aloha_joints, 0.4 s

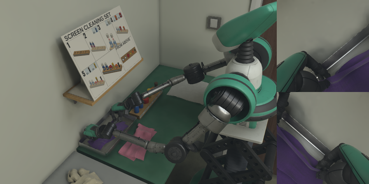R joints 70 -18 -85 29 24 -45 65, 640 149 23, 18 3 -98, 98 12 18, 0, tips 15 39 126, 25 52 126, 7 52 127, -10 43 56, -22 41 51. L joints 33 24 -6 68 40 -42 -19, 669 333 29, 30 -6 -95, -94 14 -31, 0, tips 16 -38 124, 25 -50 126, 6 -55 123, -10 -43 56, -22 -42 51. Torso joints 282. Base. Camera -90 1070 1029, 43 -70 -57, -87 -49 -5
[0.572, 0.424, -0.105, 1.180, 0.700, -0.730, -0.323, 0.00, 0.016, -0.038, 0.124, 0.025, -0.050, 0.126, 0.006, -0.055, 0.123, -0.010, -0.043, 0.056, -0.022, -0.042, 0.051, 1.216, -0.309, -1.483, 0.513, 0.413, -0.789, 1.134, 0.00, 0.015, 0.039, 0.126, 0.025, 0.052, 0.126, 0.007, 0.052, 0.127, -0.010, 0.043, 0.056, -0.022, 0.041, 0.051, 0.282, 0.000, 0.000, 0.000]

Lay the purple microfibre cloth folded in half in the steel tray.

[0.576, 0.424, -0.107, 1.177, 0.699, -0.734, -0.323, 0.02, 0.015, -0.036, 0.123, 0.024, -0.059, 0.126, 0.006, -0.061, 0.124, -0.010, -0.041, 0.061, -0.021, -0.040, 0.056, 1.218, -0.329, -1.463, 0.475, 0.453, -0.791, 1.085, 0.00, 0.015, 0.037, 0.123, 0.024, 0.059, 0.126, 0.006, 0.059, 0.125, -0.010, 0.041, 0.062, -0.021, 0.040, 0.056, 0.282, 0.000, 0.000, 0.000]
